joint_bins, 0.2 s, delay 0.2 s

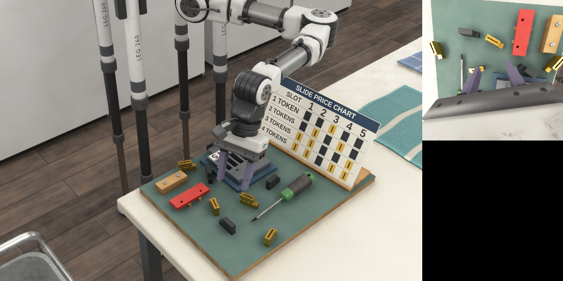R joints -35 89 87 105 -88 -75 -6, 747 -209 74, 14 -29 -95, -89 -45 0, 53. Torso joints 648. Camera 1483 -721 915, -66 41 -63, 52 85 0

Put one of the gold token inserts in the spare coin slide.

128 128 128 126 128 128 130 124 128
